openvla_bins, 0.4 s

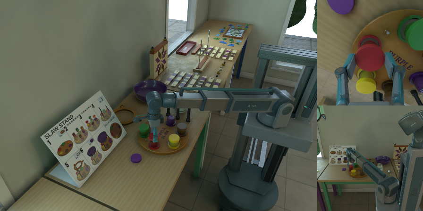R -24 161 1294, -1 82 57, -19 -56 80, 57. Base. Camera 971, 0 -82 -58

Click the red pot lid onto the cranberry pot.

128 140 137 128 128 128 122 128 128 128
